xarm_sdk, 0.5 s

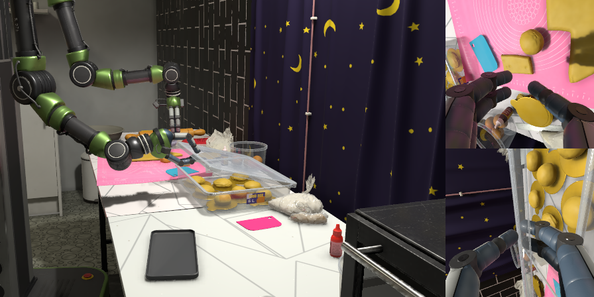R 586 -287 889, 91 23 -34, -33 -10 -94, 2, tips 0 -10 143, 12 9 146, -12 10 144. L 523 174 873, 6 -47 -88, 2 88 -47, 20, tips 0 19 145, 12 -18 146, -12 -18 146. Base. Camera 535 -1700 1232, 9 97 -22, 100 -9 1
right.set_servo_cartesian([585.7, -287.1, 888.8, -110.2, -0.6, -75.3])
right.set_gripper_position(16)
right.move_thumb(0.0, -10.4, 142.7)
right.move_index(11.5, 8.7, 146.5)
right.move_middle(-11.5, 9.5, 143.9)
left.set_servo_cartesian([523.2, 173.7, 873.5, -152.1, 3.5, -179.3])
left.set_gripper_position(132)
left.move_thumb(0.0, 19.1, 145.3)
left.move_index(11.5, -17.7, 146.5)
left.move_middle(-11.5, -17.7, 146.5)
base.move(0.0, 0.0, 0.0)

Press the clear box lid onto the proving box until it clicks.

right.set_servo_cartesian([569.3, -291.9, 853.0, -117.2, -0.7, -75.2])
right.set_gripper_position(214)
right.move_thumb(0.0, -26.6, 145.8)
right.move_index(11.5, 25.6, 146.1)
right.move_middle(-11.5, 24.7, 146.2)
left.set_servo_cartesian([523.3, 173.7, 873.5, -152.1, 3.4, -179.3])
left.set_gripper_position(137)
left.move_thumb(0.0, 19.2, 145.2)
left.move_index(11.5, -17.5, 146.4)
left.move_middle(-11.5, -17.5, 146.4)
base.move(0.1, -0.1, 0.0)
